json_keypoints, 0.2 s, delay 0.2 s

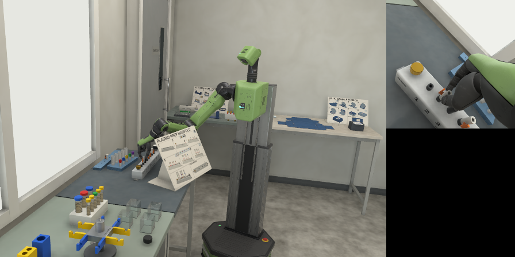R 582 -449 100, -1 0 -100, 59 -81 0, 4, tips 17 34 125, 17 60 126, 7 45 63, -10 43 56. Base. Camera 2179 707 803, -86 -45 -25, -47 88 6
{"arm": {"points": [582.6, -449.1, 220.2, 574.9, -439.6, 100.2, 588.9, -458.6, 100.2], "thumb": [17.4, 33.6, 124.7], "index": [17.1, 59.6, 125.8], "middle": [6.7, 44.7, 62.8], "ring": [-10.1, 43.1, 55.5]}, "base": [0.0, 0.0, 0.000]}

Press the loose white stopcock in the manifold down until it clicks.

{"arm": {"points": [579.7, -450.4, 229.5, 574.4, -433.2, 109.6, 592.7, -461.7, 109.6], "thumb": [16.4, 26.3, 124.7], "index": [16.0, 67.5, 125.6], "middle": [6.7, 43.7, 68.8], "ring": [-10.1, 41.0, 62.7]}, "base": [0.1, 0.0, -0.001]}
